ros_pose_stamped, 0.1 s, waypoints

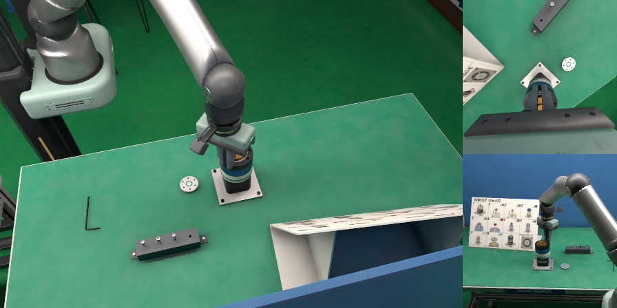R 387 -466 146, 0 0 -100, -76 65 0, 7. Camera 291 -962 827, 13 60 -79, 97 -23 -2
pose: {position: {x: 0.3866, y: -0.4664, z: 0.1456}, orientation: {x: -0.417, y: 0.909, z: 0.001, w: 0.002}}
gripper: {position: 0.0071}

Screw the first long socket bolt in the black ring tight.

pose: {position: {x: 0.3835, y: -0.4618, z: 0.1456}, orientation: {x: -0.097, y: 0.995, z: -0.001, w: 0.002}}
gripper: {position: 0.0000}
